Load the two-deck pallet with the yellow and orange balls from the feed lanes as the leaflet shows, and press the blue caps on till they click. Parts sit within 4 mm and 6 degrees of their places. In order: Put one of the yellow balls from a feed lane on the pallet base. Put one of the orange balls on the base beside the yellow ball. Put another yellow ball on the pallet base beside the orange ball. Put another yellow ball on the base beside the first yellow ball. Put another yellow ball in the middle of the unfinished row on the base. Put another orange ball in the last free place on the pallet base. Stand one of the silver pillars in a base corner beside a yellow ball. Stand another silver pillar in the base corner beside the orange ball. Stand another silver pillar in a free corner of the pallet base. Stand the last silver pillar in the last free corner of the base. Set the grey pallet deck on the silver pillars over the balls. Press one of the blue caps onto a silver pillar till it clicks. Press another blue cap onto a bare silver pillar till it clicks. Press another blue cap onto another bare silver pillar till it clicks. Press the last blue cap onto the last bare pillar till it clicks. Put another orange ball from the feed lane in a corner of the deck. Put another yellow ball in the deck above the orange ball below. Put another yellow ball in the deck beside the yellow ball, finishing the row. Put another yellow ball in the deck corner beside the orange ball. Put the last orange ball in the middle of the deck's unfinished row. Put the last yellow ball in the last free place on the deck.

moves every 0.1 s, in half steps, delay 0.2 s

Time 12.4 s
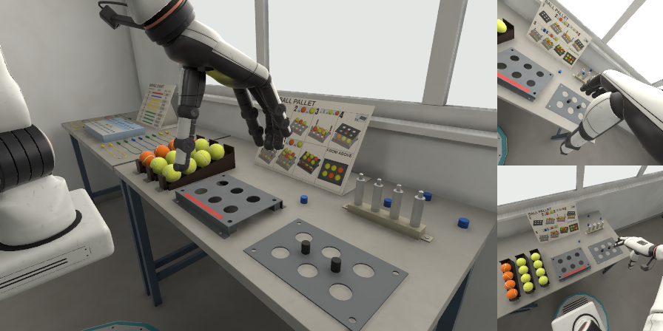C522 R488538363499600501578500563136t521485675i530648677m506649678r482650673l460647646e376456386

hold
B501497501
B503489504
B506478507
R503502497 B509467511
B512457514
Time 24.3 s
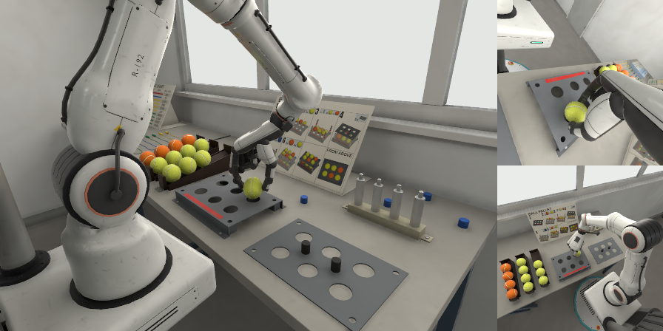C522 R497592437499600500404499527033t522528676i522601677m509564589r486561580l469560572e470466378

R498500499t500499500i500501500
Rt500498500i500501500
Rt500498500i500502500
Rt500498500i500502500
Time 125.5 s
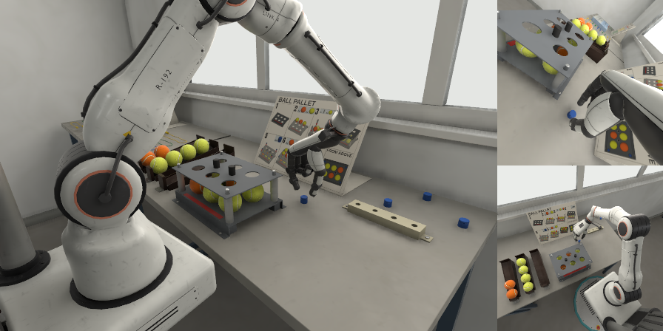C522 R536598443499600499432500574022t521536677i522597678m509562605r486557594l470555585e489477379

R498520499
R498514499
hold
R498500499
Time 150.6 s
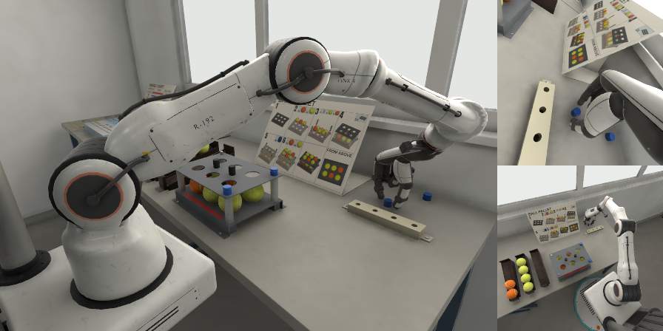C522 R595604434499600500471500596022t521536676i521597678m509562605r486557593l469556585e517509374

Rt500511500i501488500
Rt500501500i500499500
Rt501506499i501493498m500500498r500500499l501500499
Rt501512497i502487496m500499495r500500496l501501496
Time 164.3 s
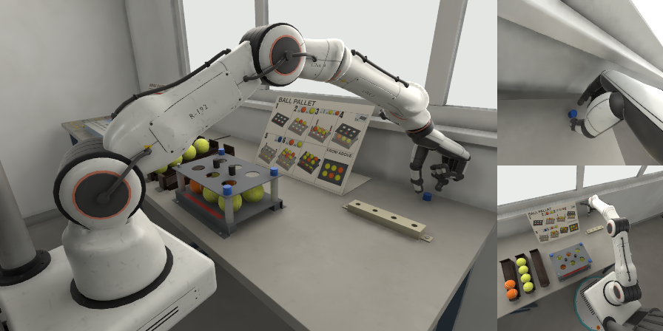C522 R628600440500600500599500511022t521536676i521597678m509562605r486557594l470556585e509503386

R497512501
R497504501
hold
hold
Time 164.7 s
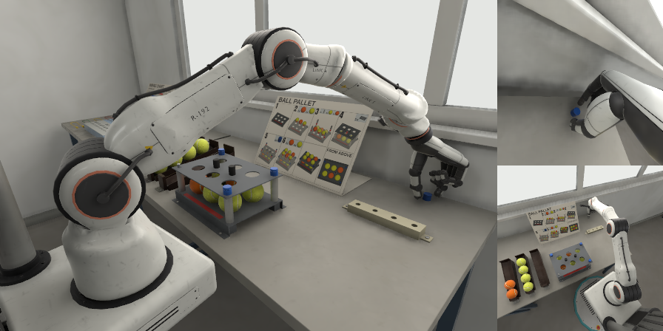C522 R628604440500600500599500511022t521536676i521597678m509562605r486557594l470556585e509504386

Rt501503500i500496500
Rt500508500i500491500
Rt500512500i501487500
Rt500510500i500493500
Rt500503500i500495500
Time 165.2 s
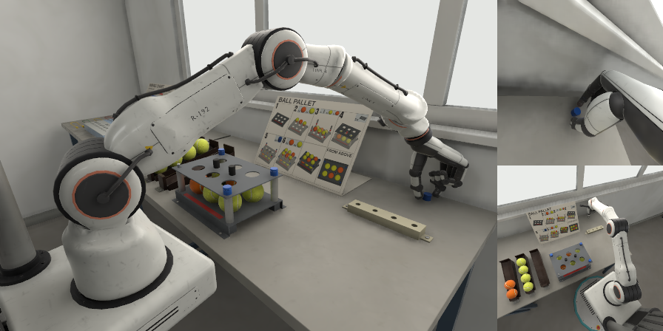C522 R628604440500600500599500511010t521544677i522589679m509562605r486557594l470556585e509504386

Ri501494498
Rt501507497i502488496m500500497r500501497l500500497
Rt502515495i503484495m500499495r500500496l501500496
R497496498t502517495m500500495r500500496
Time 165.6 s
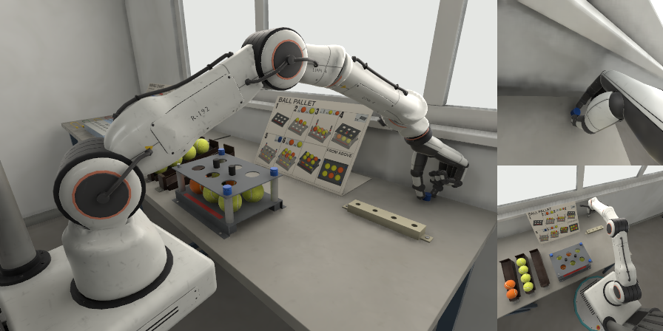C522 R628604440500600500599500511007t521545677i522584678m509562604r486557593l470556584e509504386

R493486496500498500500t502517495i502485495m500500495r500500496l501501496
R486474492500494500500m500500496r500500496
R466462486500488500500m500500496r500501496l500501497
R445458482500482500500m500500496r500501496l500501497
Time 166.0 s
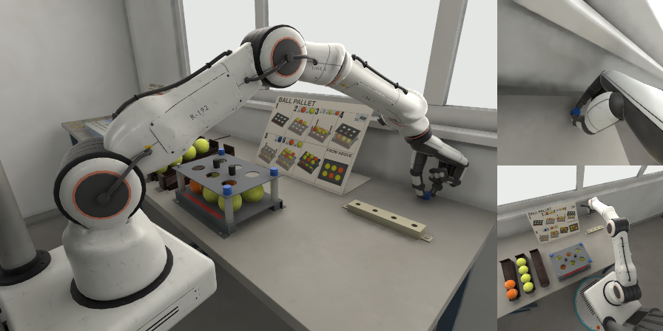C522 R627601439500600500599500513005t521546676i522584678m510562598r486557587l470557579e508501385

R425456484500476500500m500500496r499501496l500501497
R410458489499472502500m500500496r499501496l500501497
R402460495499470502500m500501496l500501497
R400464499500468504500
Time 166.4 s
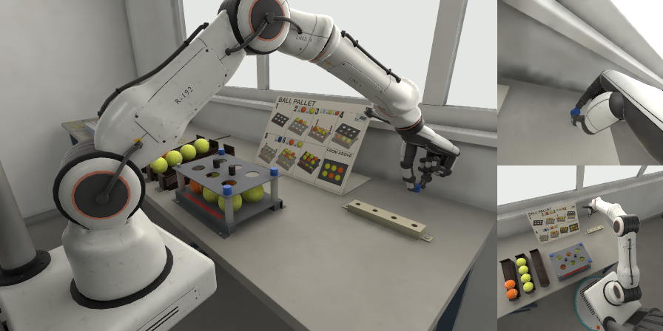C522 R612593436501600500595499530005t521546676i522584678m510562593r486558582l469558575e497484379

R399470503500468504500m499502498r500502498l500501498
R397472507500468504500
R396474508500468504500
R396474508501468506500
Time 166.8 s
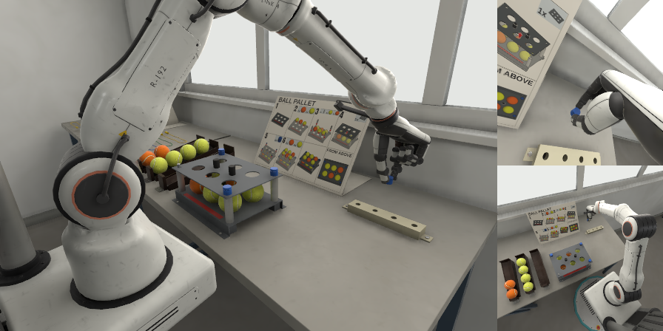C522 R590586437501600499586499552006t521546676i522584678m509564589r486560580l469560572e483471373

R395476510501466506500
R396478513500466504500
R394480514500466504500
R394480514500468504500
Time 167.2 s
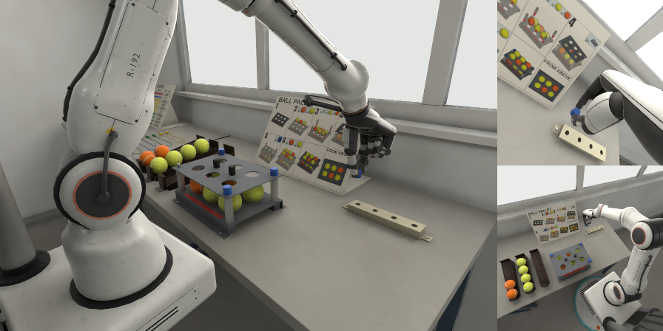C522 R567581439501600499570500571006t521546676i522584678m509564589r486560579l469560572e470463368

R397480514501468506500
R396480516501466506500
R397480514500466504500
R396480516500466504500
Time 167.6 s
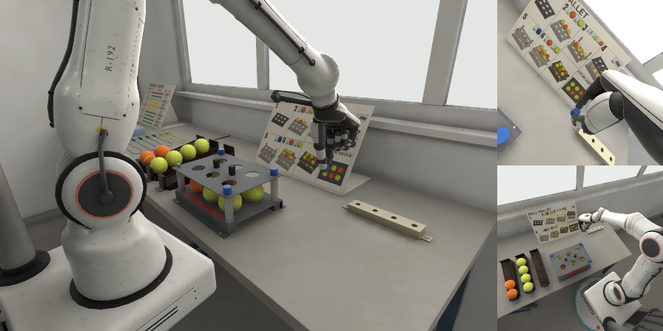C522 R545576442501600500551500586006t521546676i522584678m509564589r486560579l469560572e458459362

R394482514500468504500
R397482514500468504500
R396480516500466504500
R399480515500468504500
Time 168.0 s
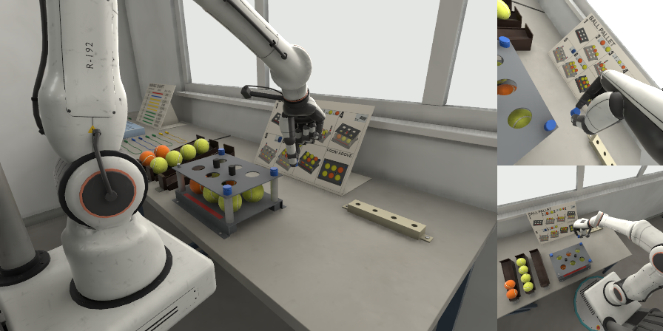C522 R522572445501600499528501596006t521546676i522584678m509564589r486560579l469560572e447457356

R394482514500466504500
R394482514501466506500
R396482516501468506500
R396480516500466504500
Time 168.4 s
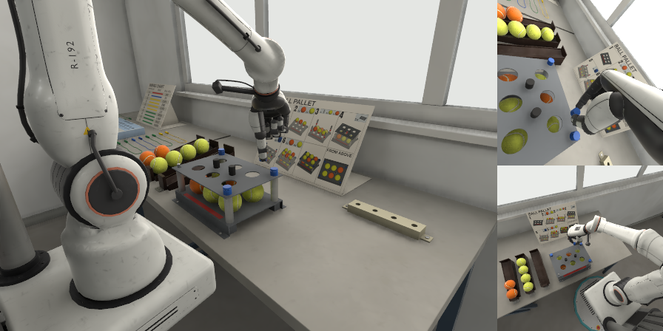C522 R500569447501600499504501600006t521546676i522584678m509564589r486560579l469560572e439456350

R396482516500466504500
R396484516500468504500
R394488514500468504500
R397490514500468504500
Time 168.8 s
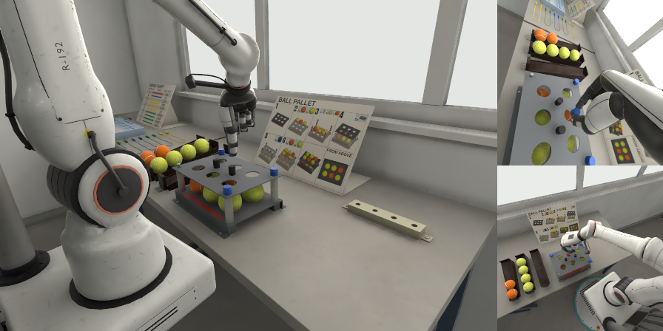C522 R477565451501600499479502598006t521546676i522584678m509564589r486560579l469560572e435456344

R394492514500466504500
R396496516502466504500
R404504514502470504500
R417512512500474504500
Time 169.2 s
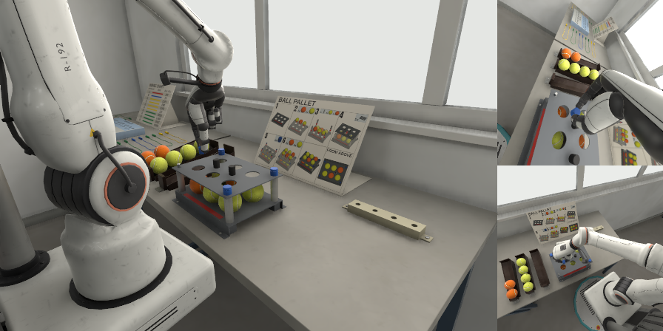C522 R454564454501600499456502590006t521546676i522584678m509564589r486560579l469560572e435457341

R438522509500480504500
R459530505501484506500
R477528502
R494520501501498503500
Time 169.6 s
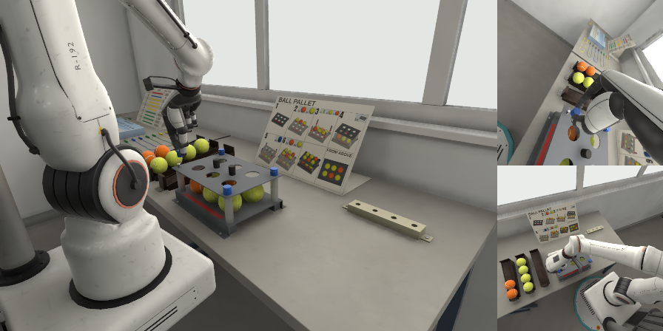C522 R441568455501600498443502582006t521546676i522584678m509564589r486560579l469560572e437456343

R498512499
hold
hold
R501498498502500501500
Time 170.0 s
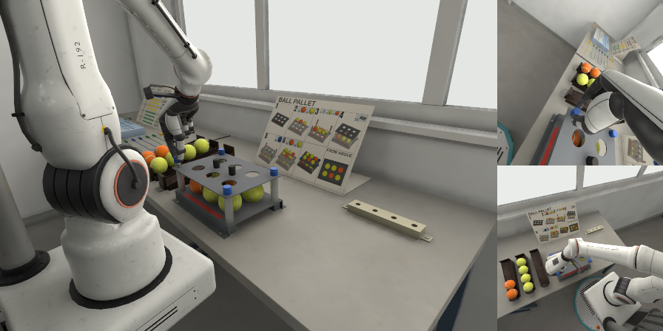C522 R439572456500600498441501581006t521546676i522584678m509564589r486560579l469560572e438456347

hold
hold
hold
hold
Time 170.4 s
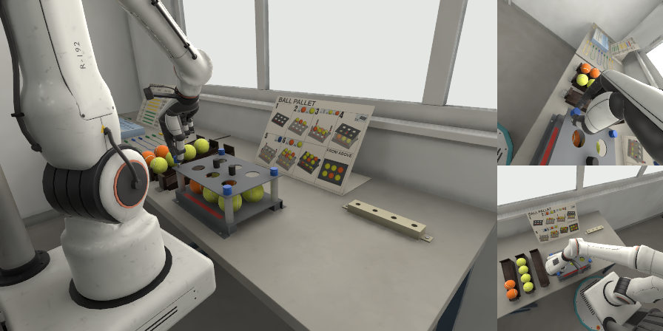C522 R439572456499600499441500581006t521546676i522584678m509564589r486560579l469560572e438456347

R504500498
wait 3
R503498499
R503498502
R503502502
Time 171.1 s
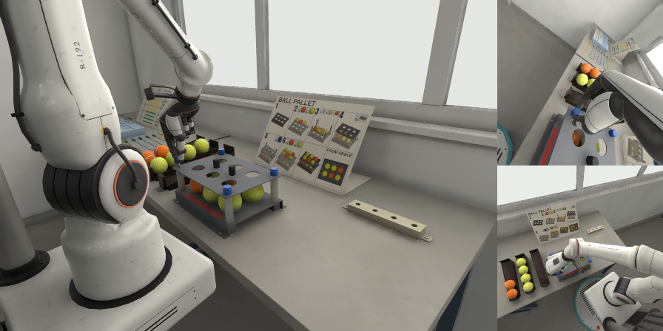C522 R439572456499600499441500581006t521546676i522584678m509564589r486560579l469560572e438456347

R502506501
R501508498
R501508498
R501508498
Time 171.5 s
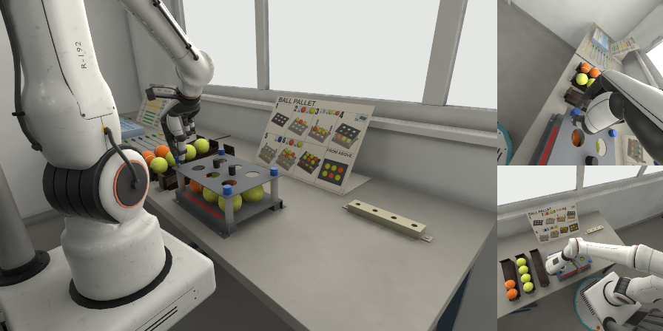C522 R440572456499600499441500581006t521546676i522584678m509564589r486560579l469560572e438456348

R501510498
R501510498
R501502498
hold
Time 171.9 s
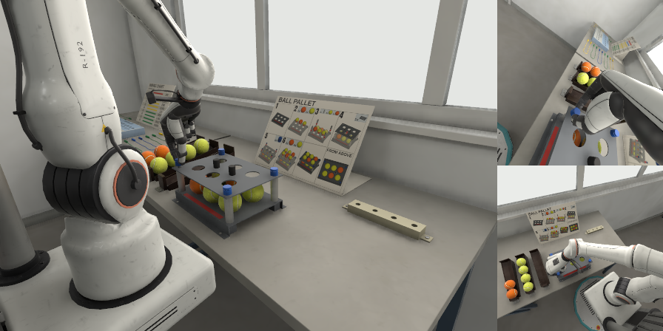C522 R440574456499600499441501581006t521546676i522584678m509564589r486560579l469560572e439456349

hold
hold
R501500498t503525491i504476490m500499501l501500501
R501504498t504533487i506468486r500501500
R501508498t504533487m501500500
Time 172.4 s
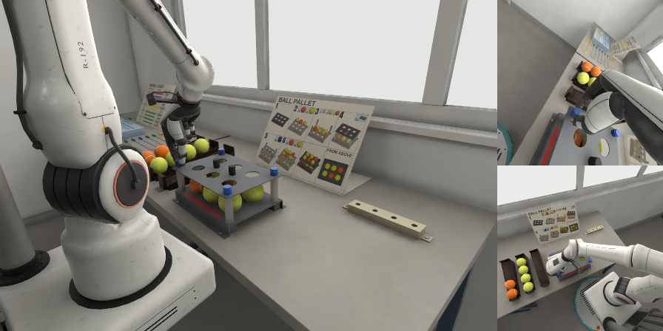C522 R440575456499600499441500581006t521547676i522584678m509564589r486560579l469560572e439456349

R501510498t504534487i506467486m500500499
R501510498
R501514498r499501499
R499518497
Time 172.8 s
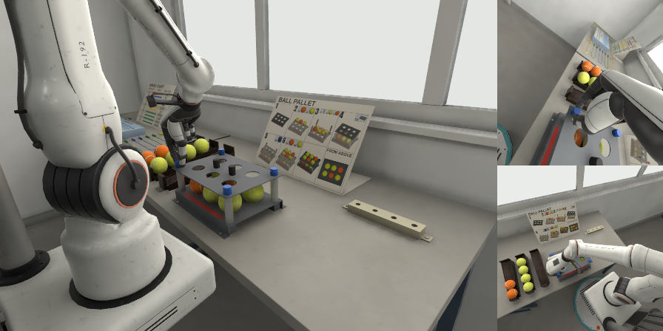C522 R440576456499600499441500581005t521548676i523583678m509564589r486561580l469560573e439456350

R500520496
R500520496
hold
hold
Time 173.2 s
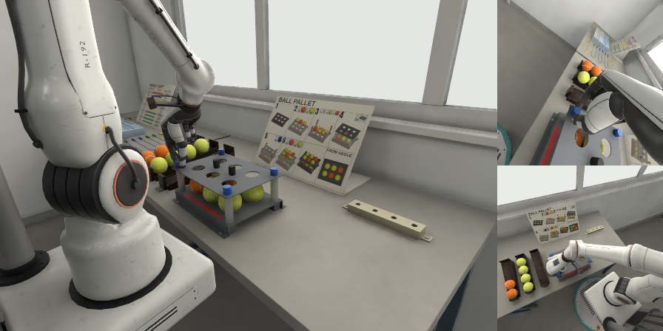C522 R440577456499600499441500581004t520548675i524583678m509564589r485561580l469560573e439456351

R500506496t502517495i502483494
R500500496t500499500i500499500
R499500497i500501500
Rt500499500i500501500
R501500498t500499500i500501500
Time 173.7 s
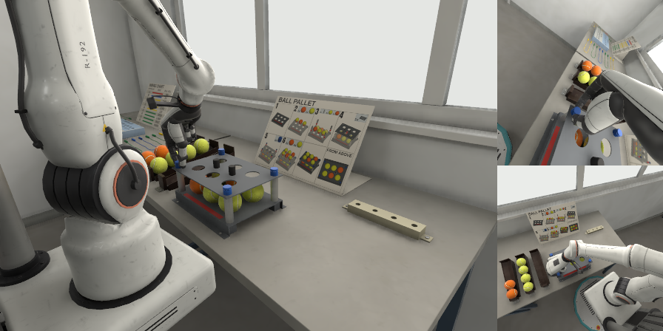C522 R440577456499600499441500581006t520546676i524584678m509564589r485561580l469560573e439456350

Rt501498500i500502500
Rt501494500i499507499m500499506r500497504l501497503
Ri498507499r501496505l500498504
Rt501498501i498505500m500497507r500498509l501498508
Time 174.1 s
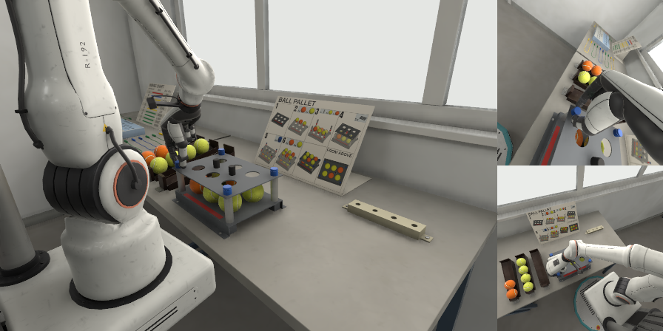C522 R440577456499600499441500581011t521543676i524588678m509563591r486560581l469559573e439456351

R501496498t501497501i499504501m500499508r500499507l500499505
R501484498500498500500t500496500i499504500m500500507r500500506
R499468502t500497500m500502505l500500502
R495452511500496500500t500493500i500506500m500500503r500500503l501500502
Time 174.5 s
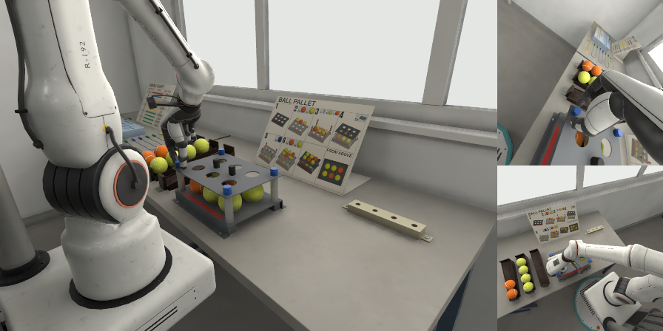C522 R440576456499600499440501580019t521538677i522596678m509561601r486557590l469556580e439456350

R488442523500492500500t500489500i500511500m499500503l501500502
R477444549500490500500t500485500i500515500r500500502l501500502
R465458572500486500500t500488500
R458480587499484502500l500499502
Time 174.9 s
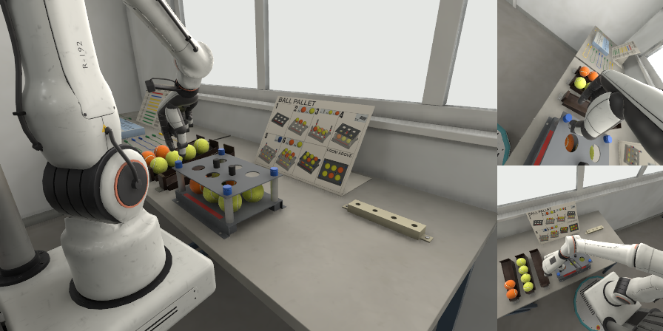C522 R437564462500600499436500577037t521526676i522608678m508561605r486557593l470556583e439456350

R456498593499484502500
R455512592502484501500
R455518592503484502500
R457522589503484502500l501500500
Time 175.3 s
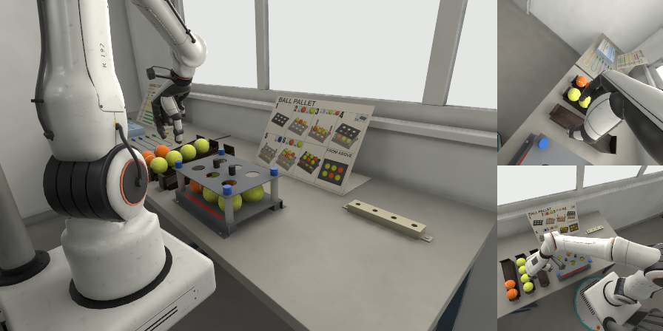C522 R427563482501600497427502568047t521519677i522613678m508562605r486557594l469555585e442458370

R456526590503484502500
R457530589503484502500
R458532587503484502500
R458534587503484502500
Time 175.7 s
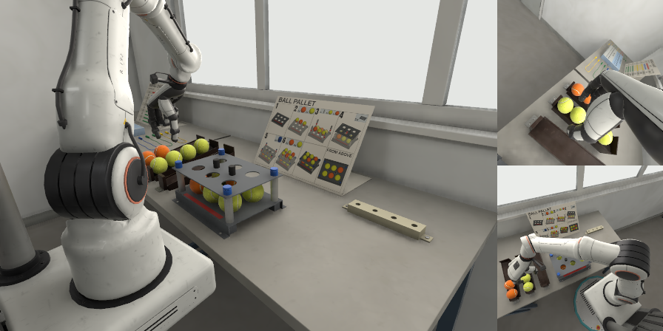C522 R418568500501600497420502560047t521519676i522613678m508562605r486557594l470555585e442464387

R458536587505486503500
R460538583506486501500
R463538578504486500500
R468540567503488502500
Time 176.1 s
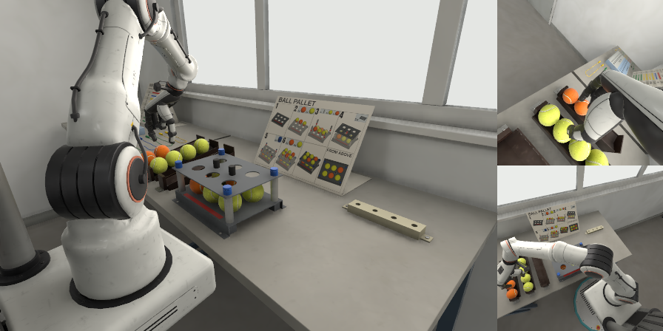C522 R407577521501600497412502548047t521519676i522613678m508562605r486557594l470555585e439482412

R472542556503490502500
R482540536503492502500
R489536521
R496528510504498500500
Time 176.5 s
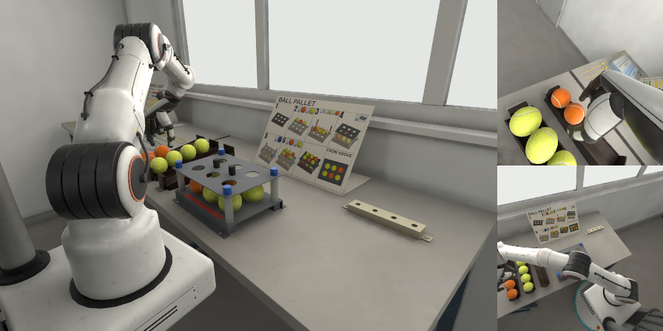C522 R401586534501600497409502540047t521519676i522613678m508562605r486557594l470555585e437498426

R499520502
R499510497
hold
R501496498502500501500
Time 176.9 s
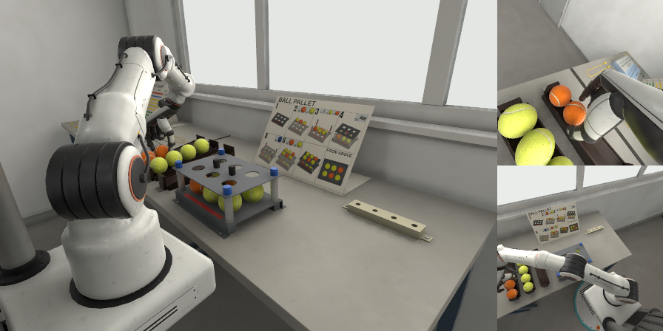C522 R400591535501600498408501540047t521519676i522613678m508562605r486557594l470555585e436501427

R501496498
Rt500504500i500497500
Rt500509500i500492500
Rt500512500i500488500
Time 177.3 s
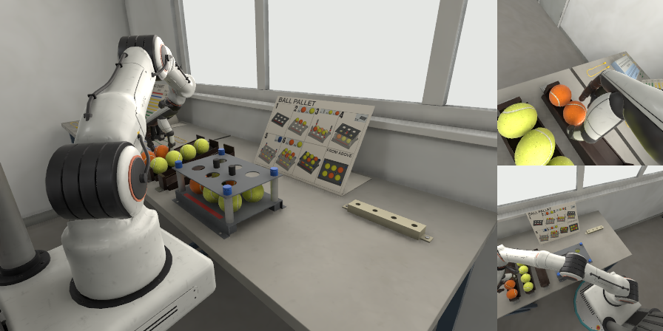C522 R400591535500600499408501540046t521520677i522612678m508562605r486557594l470555585e437501427

Rt500503500i500498500r500500499l500500499
Rt501504499i501497499m501500497r500500497l500501497
Rt501508499i501493499m501500495r500500496l501500496
R499496497r500500496l501501496
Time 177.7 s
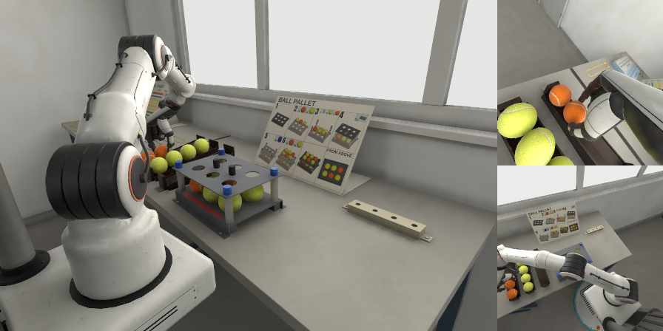C522 R400591535500600499408501540037t521526677i522607678m509562604r486557593l470556583e437501427

R500482496t500510499i500490499m500500495r500500496l501501496
R503464495t500510499i500490499m500500496r500500496l501501496
R514448485i501490499m500500496r500501496l500501497
R527440472t501510499i501490499m500500496r500501496l500501497
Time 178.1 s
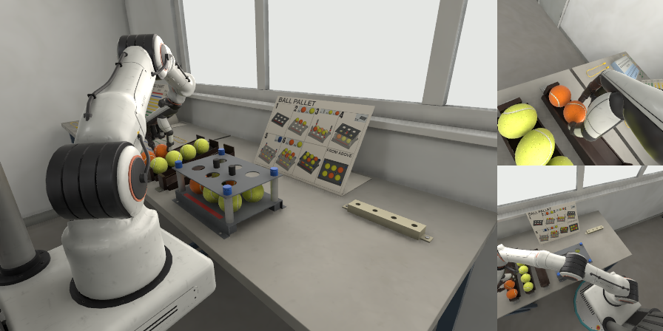C522 R401588535500600499408501540035t521528677i521605678m509562598r486557587l470557578e437500426

R544438452m500500496r499501496l500501497
R558444437m500500496r499501496l500501497
R566454428m500501496
R572462422r500502498l500501498
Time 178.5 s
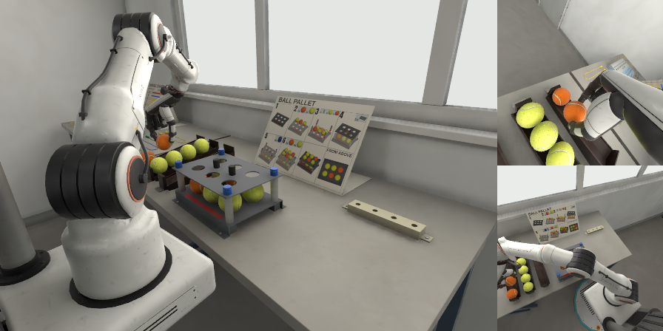C522 R409576526500600500408500540033t521529677i521604678m509562592r486558582l470558574e440487417

R572470422497498501500m500502498r500502498
R573472421t500511498i501489498
R572478422
R572480422
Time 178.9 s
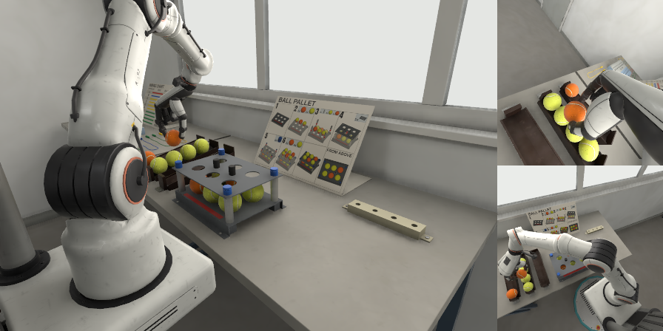C522 R425568510499600501408499539033t521529677i521603678m509564589r486560580l469559572e446474403

R576482420
R576484420496498500500
R576486420
R576488420
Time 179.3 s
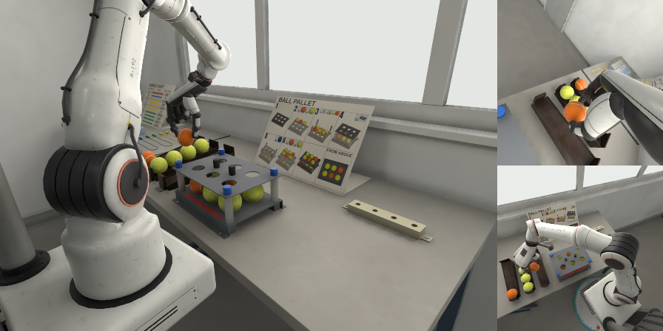C522 R442565493499600501408499539032t521530676i521603678m509564589r486560580l469559572e450466390

R576488420497498498500
R575488422
R575488422
R575490422496498500500
